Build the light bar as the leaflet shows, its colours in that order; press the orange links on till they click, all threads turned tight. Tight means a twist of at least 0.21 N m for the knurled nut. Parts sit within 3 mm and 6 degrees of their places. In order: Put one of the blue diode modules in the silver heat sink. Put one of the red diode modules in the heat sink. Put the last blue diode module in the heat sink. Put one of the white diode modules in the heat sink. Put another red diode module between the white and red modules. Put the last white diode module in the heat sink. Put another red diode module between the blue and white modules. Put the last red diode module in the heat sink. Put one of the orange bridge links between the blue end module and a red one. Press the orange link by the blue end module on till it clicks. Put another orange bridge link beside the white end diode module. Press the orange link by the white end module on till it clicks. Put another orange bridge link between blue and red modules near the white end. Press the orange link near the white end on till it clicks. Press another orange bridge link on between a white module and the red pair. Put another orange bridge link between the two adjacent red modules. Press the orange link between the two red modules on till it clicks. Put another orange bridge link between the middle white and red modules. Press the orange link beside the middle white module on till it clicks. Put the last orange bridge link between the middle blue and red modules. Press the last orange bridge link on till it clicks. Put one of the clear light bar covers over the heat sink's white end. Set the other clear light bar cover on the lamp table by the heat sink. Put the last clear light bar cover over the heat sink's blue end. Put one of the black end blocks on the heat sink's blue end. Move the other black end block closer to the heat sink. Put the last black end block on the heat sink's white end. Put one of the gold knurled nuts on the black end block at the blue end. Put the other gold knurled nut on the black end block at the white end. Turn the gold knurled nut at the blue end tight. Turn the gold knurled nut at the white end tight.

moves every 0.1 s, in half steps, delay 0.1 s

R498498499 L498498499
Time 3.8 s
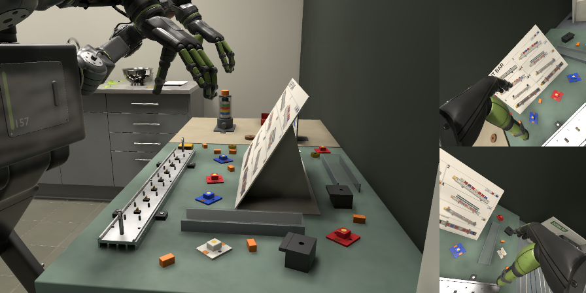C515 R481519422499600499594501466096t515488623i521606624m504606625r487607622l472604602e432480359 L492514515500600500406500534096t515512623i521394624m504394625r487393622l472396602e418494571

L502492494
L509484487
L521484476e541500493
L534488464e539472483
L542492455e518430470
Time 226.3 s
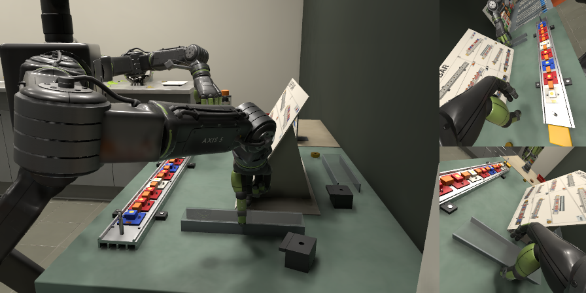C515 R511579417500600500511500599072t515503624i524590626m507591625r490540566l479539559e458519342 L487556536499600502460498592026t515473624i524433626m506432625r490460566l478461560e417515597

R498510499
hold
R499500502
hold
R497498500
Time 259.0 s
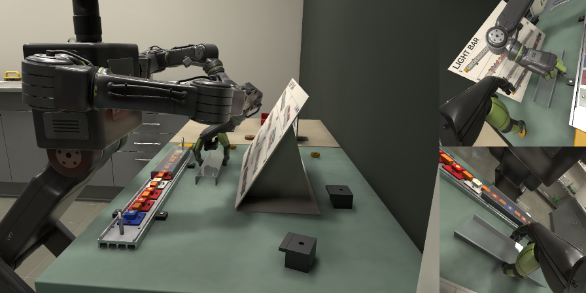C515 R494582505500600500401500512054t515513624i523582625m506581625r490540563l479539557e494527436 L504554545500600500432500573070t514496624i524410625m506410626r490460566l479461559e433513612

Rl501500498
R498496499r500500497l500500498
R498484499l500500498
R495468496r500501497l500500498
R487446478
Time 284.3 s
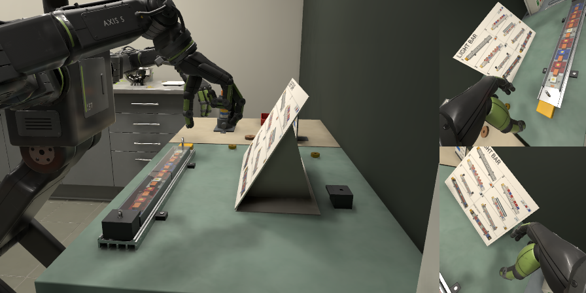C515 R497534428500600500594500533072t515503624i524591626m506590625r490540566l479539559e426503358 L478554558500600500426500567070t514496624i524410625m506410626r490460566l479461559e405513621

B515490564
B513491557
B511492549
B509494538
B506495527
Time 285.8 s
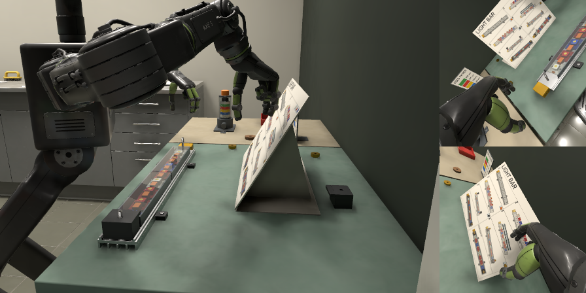C515 R518534447501600501581498559072t515503624i524591626m506590625r490540566l479539559e469504365 L466554572500600500411500545070t514496624i524410625m506410626r490460566l479461559e376513612

R495512408505486497500
R499514404505484497500
R509522407508482497500
R523528413508480497500
R539538425505480497500
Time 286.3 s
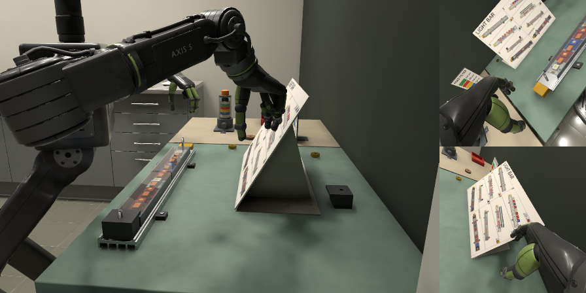C515 R518538425504600508573492568072t515503624i524591626m506590625r490540566l479539559e448513354 L465554572500600500411500545070t514496624i524410625m506410626r490460566l479461559e376513612

R554546444504478498500
R567550466504476498500
R576552486504476498500
R576548511501476498500
R574544530500476497500e584494541
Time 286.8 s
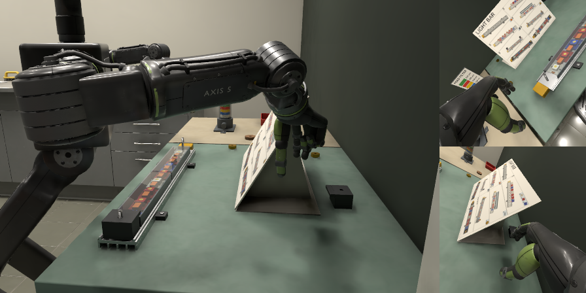C515 R534550412503599515557486581072t515503624i524590626m506590625r490540566l479539559e453514355 L465554572500600500411500545070t514496624i524410625m506410626r490460566l479461559e376513612

R571538543501474496500e587494549
R567532551500474494500
R563530558498474496500
R561528564500476497500
R558528567500476497500
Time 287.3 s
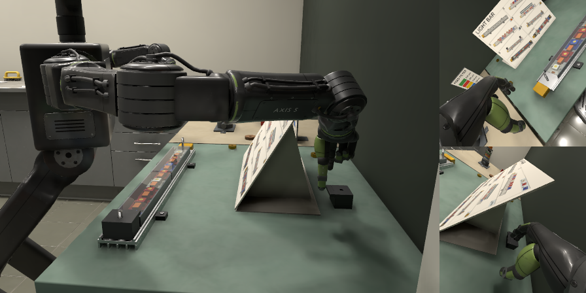C515 R555562426502599516532484593072t515503624i524590626m506590625r490540566l479539559e477514370 L466554572500600500411500545070t514496624i524410625m506410626r490460566l479461559e376514612

R557526566500476494500
R554522563500478494500
R549520556500480497500
R528520535500488497500
R508520512
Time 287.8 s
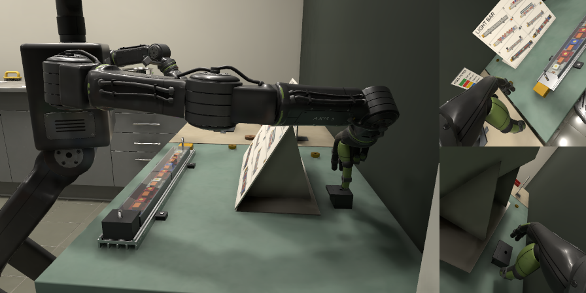C515 R570569442501599517513483598072t515503624i524590626m506590625r490540566l479539559e497520397 L466554572500600500411500545070t514496624i524410625m506410626r490460566l479461559e376514612

R500510497
R498502496500500500500
hold
hold
hold
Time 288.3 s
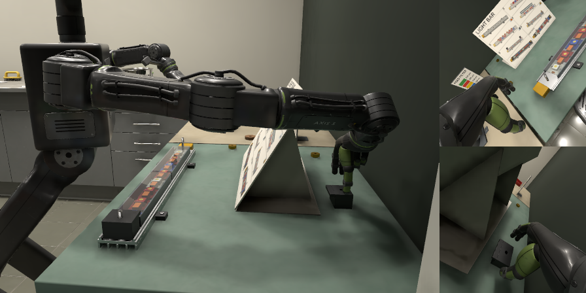C515 R571572443502599516511484598072t515503624i524590626m506590625r490540566l479539559e498522401 L466554572500600500411500545070t514496624i524410625m506410626r490460566l479461559e376513612

hold
hold
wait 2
R496500502
R493504505
R493512508500498500500e499500502
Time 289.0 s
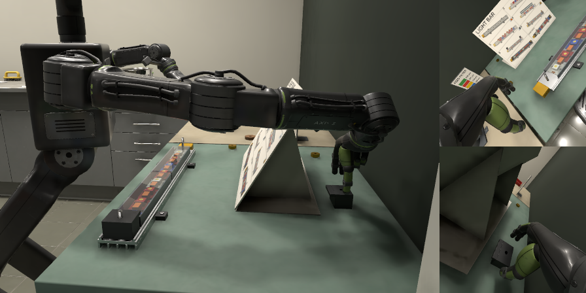C515 R571572443502599516511484598072t515503624i524590626m506590625r490540566l479539559e498522400 L466554572500600500411500545070t514496624i524410625m506410626r490460566l479461559e376513612

R495516506
R495520503
R497524500
R498524499501500498500
R498522499
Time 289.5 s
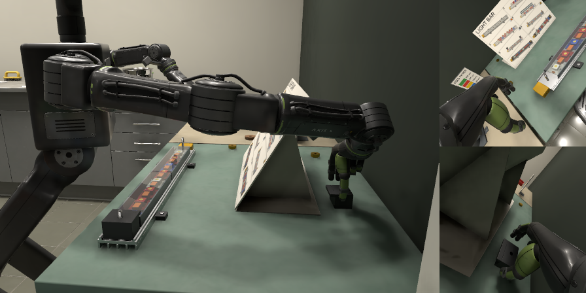C515 R570577445501599516510484598072t515503624i524590626m506590625r490540566l479539559e498523401 L466554572500600500411500545070t514496624i524410625m506410626r490460566l479461559e376513612

R498516499
R497508500
R497504500
hold
hold
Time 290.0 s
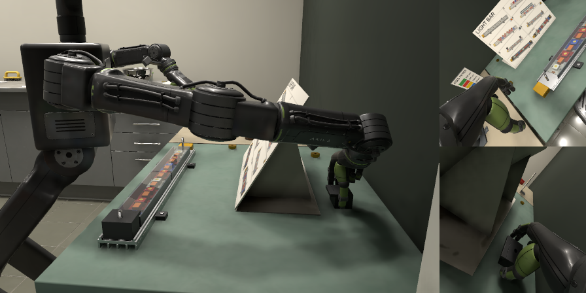C515 R570581445502599517510483598072t515503624i524590626m506590625r490540566l479539559e498526401 L466554572500600500411500545070t514496624i524410625m506410626r490460566l479461559e376513612

hold
Rt500505500i500496500m500495500
hold
Rt500505500i500496500m500495500
Rt500504500i500496500m500495500
Rt500504500i500496500m500495500
